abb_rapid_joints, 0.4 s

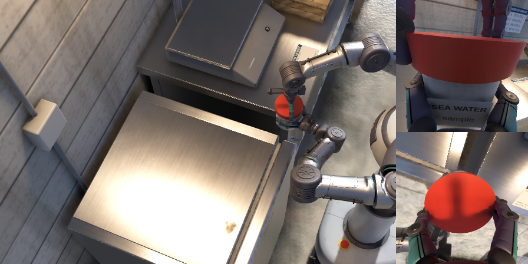R joints 134 -13 34 60 -17 -78 101, 380 2 169, -1 -3 -100, 43 -90 2, 78, tips 0 -47 96, 8 42 97, -8 42 98. L joints 90 21 64 124 -15 90 21, 387 1 125, 96 -26 0, -26 -96 0, 64, tips 0 37 95, 8 -39 97, -8 -39 97. Torso joints 292. Camera 183 857 1646, 25 -40 -88, -91 -40 -8
T_ROB_R: MoveAbsJ [134.4,-12.7,33.6,59.5,-17.0,-77.6,101.2], vmax, fine, tool0;
T_ROB_R: g_MoveTo 77.9;
T_ROB_R: Set_thumb [0.0,-46.8,95.8];
T_ROB_R: Set_index [7.6,42.4,97.3];
T_ROB_R: Set_middle [-7.6,42.4,98.0];
T_ROB_L: MoveAbsJ [89.8,21.2,64.3,123.9,-15.0,90.2,21.2], vmax, fine, tool0;
T_ROB_L: g_MoveTo 64.5;
T_ROB_L: Set_thumb [0.0,36.8,95.4];
T_ROB_L: Set_index [7.6,-39.0,97.0];
T_ROB_L: Set_middle [-7.6,-38.9,96.7];
Set_torso [292.3];

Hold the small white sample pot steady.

T_ROB_R: MoveAbsJ [134.9,-14.0,31.2,59.0,-14.3,-77.9,110.0], vmax, fine, tool0;
T_ROB_R: g_MoveTo 63.0;
T_ROB_R: Set_thumb [0.0,-3.1,94.7];
T_ROB_R: Set_index [7.6,9.8,95.8];
T_ROB_R: Set_middle [-7.6,5.1,95.0];
T_ROB_L: MoveAbsJ [89.7,20.7,64.7,123.0,-14.3,90.7,21.1], vmax, fine, tool0;
T_ROB_L: g_MoveTo 49.9;
T_ROB_L: Set_thumb [0.0,-1.4,86.9];
T_ROB_L: Set_index [7.6,-3.2,92.1];
T_ROB_L: Set_middle [-7.6,-2.9,90.7];
